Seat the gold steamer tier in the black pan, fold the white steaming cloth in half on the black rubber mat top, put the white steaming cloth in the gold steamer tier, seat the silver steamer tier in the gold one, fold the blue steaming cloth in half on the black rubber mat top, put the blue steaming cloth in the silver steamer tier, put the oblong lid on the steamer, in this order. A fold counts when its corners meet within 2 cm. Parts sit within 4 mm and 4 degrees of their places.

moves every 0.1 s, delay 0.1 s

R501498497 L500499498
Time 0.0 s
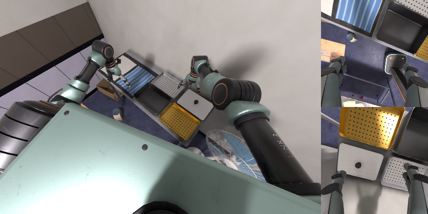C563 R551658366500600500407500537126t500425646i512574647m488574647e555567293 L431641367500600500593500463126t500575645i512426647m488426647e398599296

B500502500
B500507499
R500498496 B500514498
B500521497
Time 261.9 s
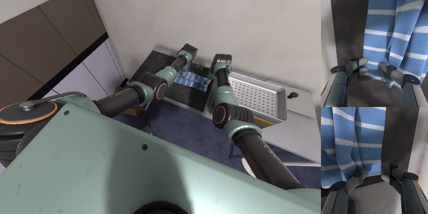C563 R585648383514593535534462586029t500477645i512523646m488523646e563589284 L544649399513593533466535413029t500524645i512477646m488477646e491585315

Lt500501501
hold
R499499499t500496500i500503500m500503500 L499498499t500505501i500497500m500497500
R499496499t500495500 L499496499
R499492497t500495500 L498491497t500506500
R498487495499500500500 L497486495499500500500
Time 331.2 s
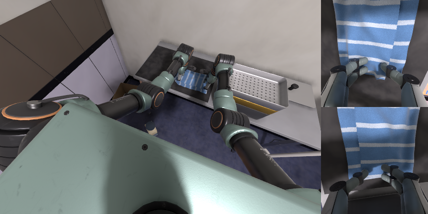C563 R578650369501599517537484592028t500478645i512523646m488523646e561594280 L536650387507598518464519409028t500523645i512477646m488478647e489593309

R499500490497500501500 L498499488495500502500
R499500490497500501500t500497500 L498500488496500501500
R499500490497500502500 L499500488496500501500
R499500491497500501500t500496501 L499500488496500502500t500502500
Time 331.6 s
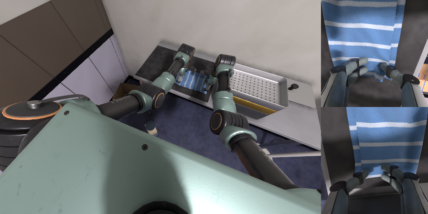C563 R578650365500599513537489592028t500478645i512523646m488523646e561595279 L535650382505599511464512408028t500523645i512477646m488478647e489594308

L499499492
hold
Rt500497501
hold
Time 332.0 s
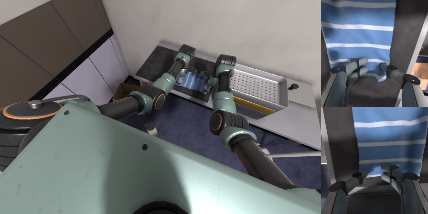C563 R578650363499599510537491592029t500477645i512523646m488523646e561595279 L535650380503600509464509407030t500524645i512477646m488478647e490594308

Rt500497501
hold
R500496498 L499496499
R500492499 L499491499
R500485501t500499500 L499484501t500499500
R501478503t500502500 L499479504
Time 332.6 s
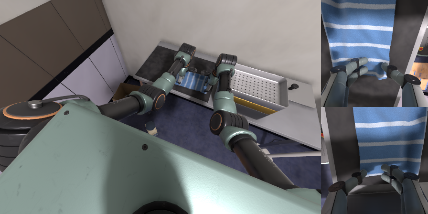C563 R578647364499599510537491592032t500474646i512523646m488523646e561595280 L535646380503600509464509407030t500525645i512477646m488478647e490593308

R502475508500500498500 L497476511501500499500
R503475512501499496500 L495474516502500499500
R502480511501499496500 L494480515
R501486508 L496486510
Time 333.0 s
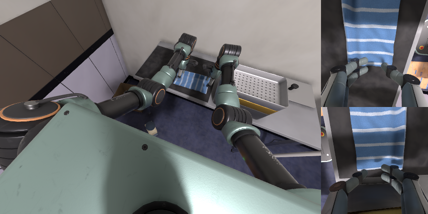C563 R579637368503599511536489593030t500476646i512523646m488523646e562589284 L534637386504599510464511407029t500524645i512477646m488478647e489588313

R501492503500500499500 L498492504
L499496500501500500500
hold
hold
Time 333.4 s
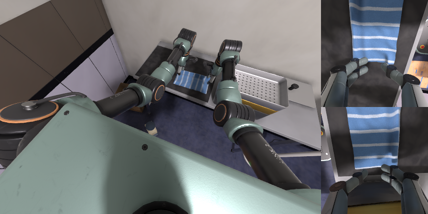C563 R580635369504599511536488593030t500476646i512523646m488523646e562587285 L533635388504599511464512408029t500524645i512477646m488478647e489587314

B501500500
B508500500
R500499499 B520499500
B533498500
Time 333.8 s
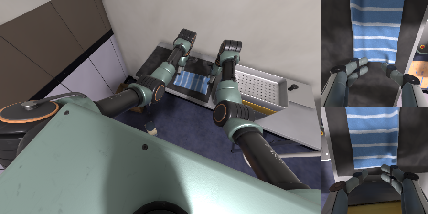C563 R580635370504599511536488593030t500476646i512523646m488523646e563587287 L534635389504599511464512408029t500524645i512477646m488478647e490587316

B541497501
B544497501
B539498500
B529499500
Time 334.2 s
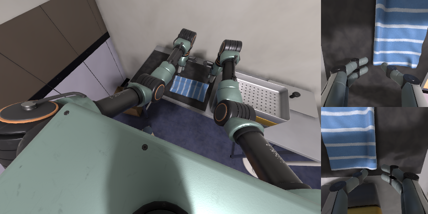C564 R580636369504599510536489593030t500476646i512523646m488523646e562586283 L533636387504599510464511407029t500524645i512477646m488478647e488587312

B515499500
hold
hold
hold
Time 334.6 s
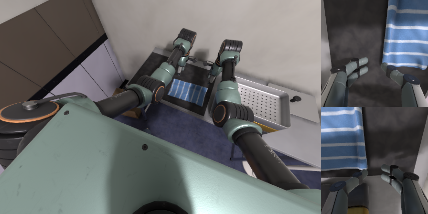C563 R580635369504599511536488593030t500476646i512523646m488523646e562587285 L533635387504599511464512408029t500524645i512477646m488478647e489588314

hold
hold
hold
hold
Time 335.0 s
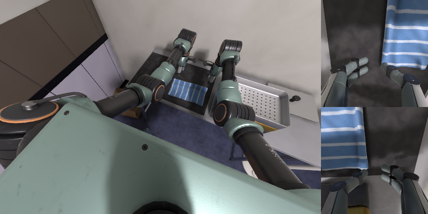C563 R580636369504599511536489593030t500476646i512523646m488523646e562587284 L533635388504599511464512408029t500524645i512477646m488478647e489587314

hold
hold
hold
R497506496498500501500t500502499 L497506496498500501500t500499500i500501500m500501500
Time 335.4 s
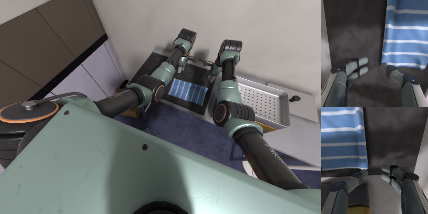C563 R580635369504599511536488593030t500476646i512523646m488523646e562587285 L533635388504599511464512408029t500524645i512477646m488478647e489587314

R494512493496500501500t500507498i500496499m500496499 L494513492496500501500t500492498i500506499m500506499
R491520489495500502500t500503499i500498500m500497500 L492521487495500502500t500498500i500501500m500502500
R489524488494501502500t500504499i500497500 L491526485494500503500t500491497i500507498m500507498
R492524490495501502500t500510497i500492498m500492498 L492526488495500502500t500501501i500501500m500500501
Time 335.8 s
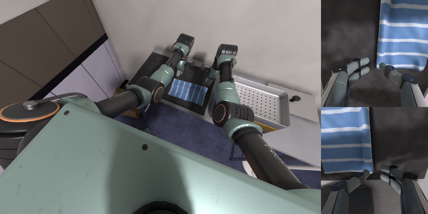C563 R576644365501600503537497593023t500481645i512521646m488520646e562587285 L530644383501600503463503407021t500519644i512480646m488481646e488590313

R496519494t500500501i500500501m500499500 L495521494497500501500t500497499i500503499m500503499
R499514497t500505499i500496499m500495499 L498514497t500504502i500498501m500498501
R499509497t500494502i500502501m500503501 L499508498
R500504498500500500500i500501501m500502501
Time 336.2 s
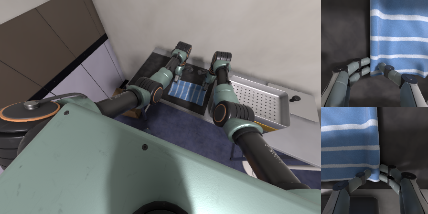C563 R575651364500600501537499593015t500485644i512518646m488517645e562587285 L529651382500600501463501407019t500518644i512481646m488482646e487590314

R500502498t500494502 L499503498
Rt500493503 Lt500504501
Rt500493502 Lt500505502
Rt500499502i500496500m500497500 Lt500500502i500503500m500504500
Rt500502501i500495500m500496500 Lt500499501i500504500m500505500
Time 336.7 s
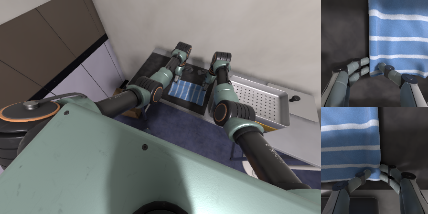C563 R576651365501600501537499593019t500483644i512519647m488519646e563586285 L530651382500600501463501407020t500518644i512481646m488481646e487590314

R499503496i500495500m500496500 L499503497t500498501
R499503496t500503501i500494500m500496500 L499503497t500497501i500504500m500505500
R499503496t500503501i500494500m500495500 L499503497t500497501i500504500m500505500
Ri500494499 L499503497t500497501i500504500m500505500
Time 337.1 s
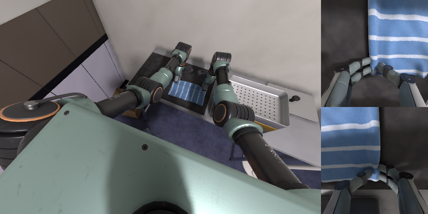C563 R575651364500600501537499593010t500488644i512514647m488515646e562588285 L529651382500600501463501407012t500514645i512485646m488486647e487590314

R499504497t500503501i500493499m500495500 L499503497t500496500i500505500m500506499
Rt500503501i500494500m500495500 Lt500496501i500505500m500506500
Rt500504501i500494500m500495500 Lt500501500i500506499m500506499
Rt500498500i500494500m500495500 Li500507499m500507499
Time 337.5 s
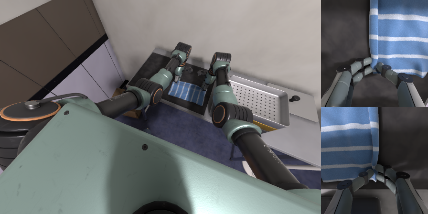C563 R575651364500600501537499593002t500490645i512508647m488510647e562588285 L529651381500600501463501407008t500512646i512486648m488489648e487591313

Ri500493499m500495500 Li500508499m500504499
Rm500494500 L499504498
R500505498m500494500 L499504498i500508499
Ri500499499m500499499 L499505497i500509498
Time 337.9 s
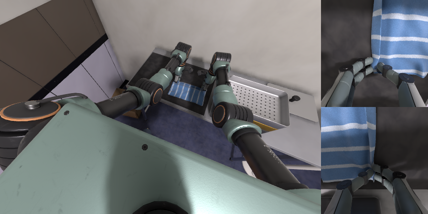C563 R575651364501600501537499593000t500488645i512503647m488504647e562588285 L529651382500600501463501407008t500515645i512489648m488490648e487591313

Rt500511496i500491496m500492496 Lt500500501
R499506497t500521490i500483491m500484491 Li500510498m500502499
R499505497t500527485i500478488m500479488
R499501497t500525485 L498502496499500500500t500494498i500509496m500506497
R499496496500500501500i500479488 L498497495t500483493i500517492m500515494
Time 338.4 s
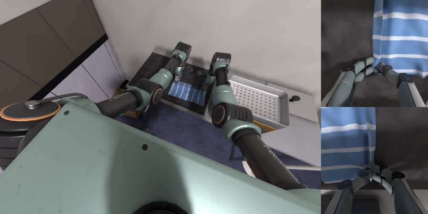C563 R575651364500600501537499593000t500492644i512501646m488503646e562589284 L529650381501600501464502407007t500515646i512491649m488492647e487592313

R498486494501499502500 L498487494500500499500t500474486i500524487m500522490
R498476493501499503500 L498477492502500498500t500473484i500525486m500521489
R497473493501500503500 L497473492502500497500t500476486i500519489
R498473494501500503500 L498474493501500497500
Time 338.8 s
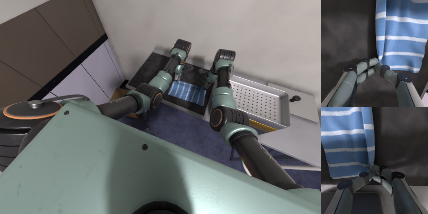C563 R574642361497600503536499593000t500492644i512501646m488503646e560592282 L528643379504600503464504407000t500509644i512499645m488498645e486596309

R498481496501500502500 L499481496
R499488497 L499488497
R499494498500500501500 L500493499501500500500
hold
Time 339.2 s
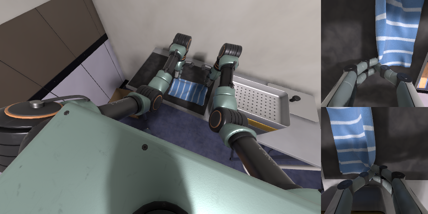C563 R573637360494600504536499593000t500492644i512501646m488503646e560593281 L528637378505600504464505407000t500509644i512499645m488498645e487596308

L499499498
hold
hold
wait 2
L500499500
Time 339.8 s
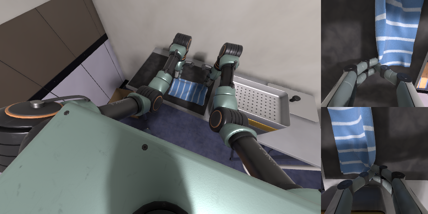C563 R573637360494600504536499593000t500492644i512501646m488503646e560593281 L528637378505600504464505407000t500508644i512499645m488498645e487597307

hold
hold
hold
hold
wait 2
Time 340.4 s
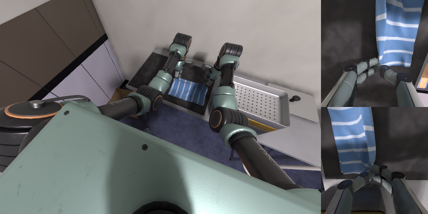C563 R573637360494600504536499593000t500492644i512501646m488503646e560593281 L528637378505600504464505407000t500508644i512499645m488498645e487596308

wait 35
R502494503502500499500 L502494503501500499500
R505488508504500497500 L505488508503500499500
R508479515506501495500 L508480515506500499500
R510472521508501494500 L511472521509500498500
